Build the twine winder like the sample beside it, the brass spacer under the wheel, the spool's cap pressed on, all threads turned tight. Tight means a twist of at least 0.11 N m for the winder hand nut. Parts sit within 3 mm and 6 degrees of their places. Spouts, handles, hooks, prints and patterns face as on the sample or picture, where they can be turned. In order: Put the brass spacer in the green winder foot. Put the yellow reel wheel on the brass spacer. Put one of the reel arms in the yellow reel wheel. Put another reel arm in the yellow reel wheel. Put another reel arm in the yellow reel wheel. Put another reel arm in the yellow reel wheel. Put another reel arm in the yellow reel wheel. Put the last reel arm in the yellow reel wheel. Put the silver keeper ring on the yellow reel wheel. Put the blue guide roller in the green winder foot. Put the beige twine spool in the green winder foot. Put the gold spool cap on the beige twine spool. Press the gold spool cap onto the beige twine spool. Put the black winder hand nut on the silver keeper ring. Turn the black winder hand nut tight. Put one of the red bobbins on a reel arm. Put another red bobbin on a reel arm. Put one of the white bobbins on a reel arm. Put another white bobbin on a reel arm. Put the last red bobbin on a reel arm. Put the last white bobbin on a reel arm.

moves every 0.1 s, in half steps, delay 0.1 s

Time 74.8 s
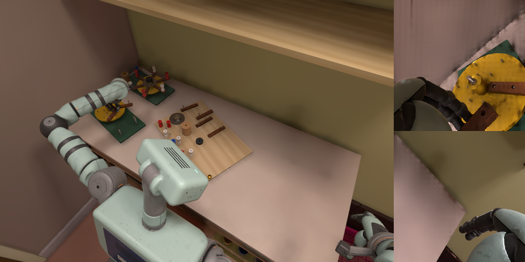C552 R591645283500600500553500585081t513490603i518589604m503590605e567654214 L389700444501600500594499467013t513475604i521450606m506449605e363657379

L430528503502490501500
L459530502
L486526499
L497514498
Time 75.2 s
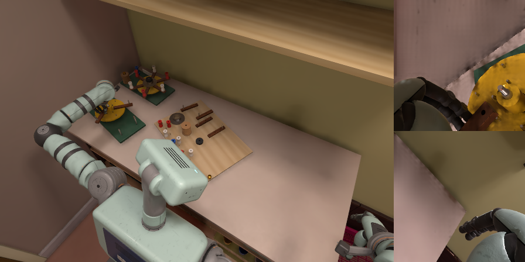C552 R591645283500600500553500585081t513490603i518589604m503590605e567654214 L373706445500600500596500473013t514475604i521450606m506450605e358661374

hold
hold
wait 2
L501496498t501488497i498507497m499505498
L502496497
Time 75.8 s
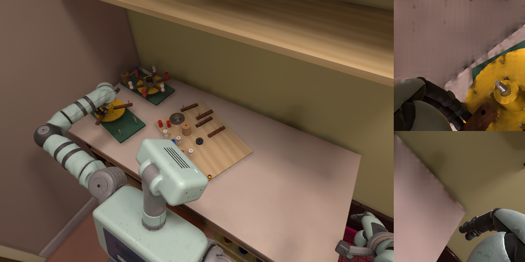C552 R591645283500600500553500585081t513490603i518589604m503590605e567654214 L373708445500600500596500474013t514475604i521450606m506450605e358662374

hold
hold
hold
L499500502494498501500
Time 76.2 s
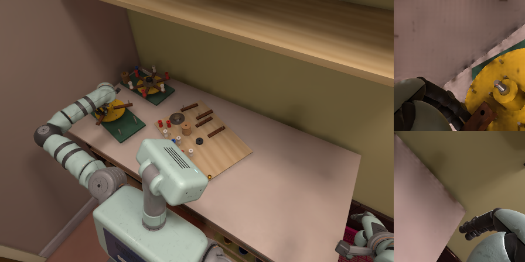C552 R591645283500600500553500585081t513490603i518589604m503590605e567654214 L374708445500600500596500473013t513475604i520450605m505450605e358661374

L498502503490498503500
L498504503490498503500
L496504502490498503500
L497508500494498501500
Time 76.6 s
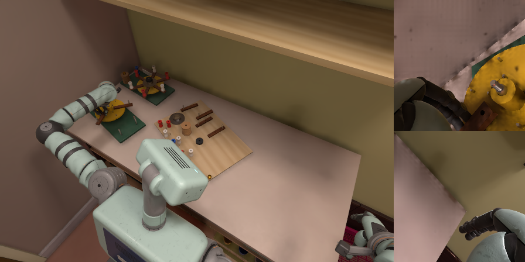C552 R591645283500600500553500585081t513490603i518589604m503590605e567654214 L373709446499600494597500475013t513475604i520450605m505450605e360659376

L498510499
L498510499t500487497
L498510499
hold
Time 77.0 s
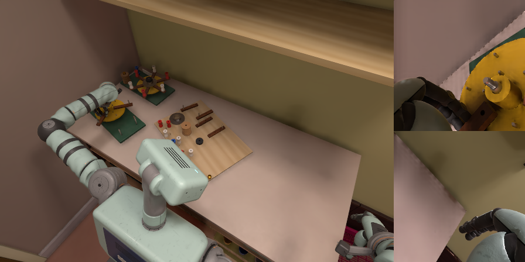C552 R591645283500600500553500585081t513490603i518589604m503590605e567654214 L373712446498600492597500476013t513475604i520450605m505450605e361659378

L500500497
hold
hold
Lt501490497i499505498m500504498
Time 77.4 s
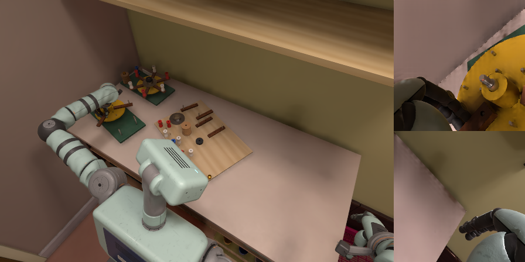C552 R591645283500600500553500585081t513490603i518589604m503590605e567654214 L373713446498600492597500476013t512475605i520450605m505450605e361659378

Lt500497499i500502499m500501499
Lt500501500i500499500m500499500
Lt500501500i500499500m500499500
Lt500502500i500498500m500498500
Lt500502500i500498500m500497500
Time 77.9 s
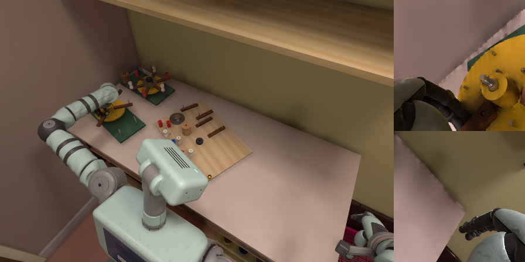C552 R591645283500600500553500585081t513490603i518589604m503590605e567654214 L373713446498600492597500476016t512477605i520449605m505448605e361659378

Lt500505500i500494500m500494500
Lt500504500i500494500
Lt500502499m500496500
hold
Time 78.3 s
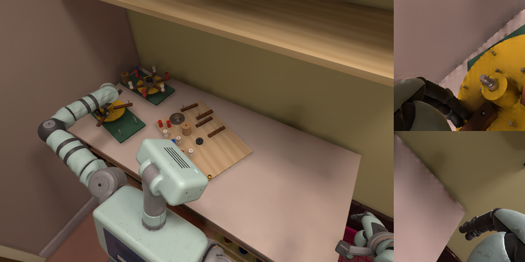C552 R591645283500600500553500585081t513490603i518589604m503590605e567654214 L373713446498600492597500476025t512481605i520444605m506443605e361659378

Lt501499500
Li500499500
L501494498
L504482498
L512468501500504500500
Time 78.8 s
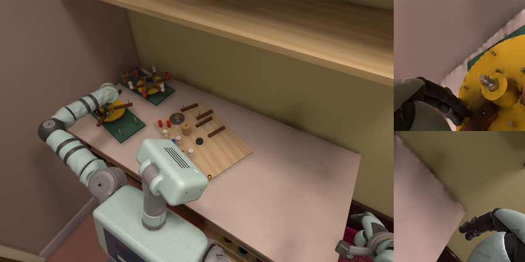C552 R591645283500600500553500585081t513490603i518589604m503590605e567654214 L373713446498600492597500476026t513480605i520441605m506441605e361659378

L535466506500510500500
L564470511500514500500
L590480517503518500500
L606492519503522500500
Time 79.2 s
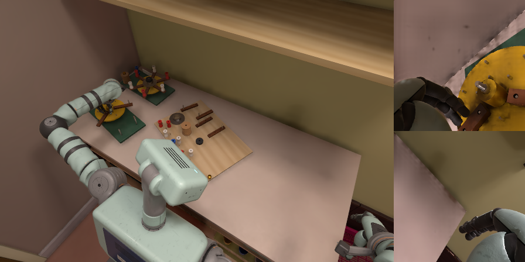C552 R591645283500600500553500585081t513490603i518589604m503590605e567654214 L381706448498600492595500469026t513480605i520441605m506441605e364656381

L610496520501524498500
L610496520502524497500
L610496520502524497500
L608496519502524497500
